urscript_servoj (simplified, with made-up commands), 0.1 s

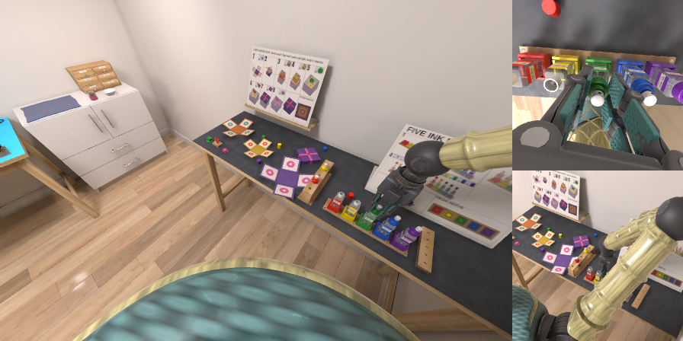R joints 159 36 3 135 -62 -40 -96, 509 -324 115, 1 0 -100, -63 -77 -1, 23. Torso joints 595. Camera 128 16 623, 67 14 -73, 21 -98 0
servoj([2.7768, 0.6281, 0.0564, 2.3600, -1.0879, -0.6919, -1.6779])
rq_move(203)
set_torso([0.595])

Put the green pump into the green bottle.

servoj([2.7679, 0.5799, 0.0311, 2.3589, -1.0518, -0.6406, -1.5169])
rq_move(255)
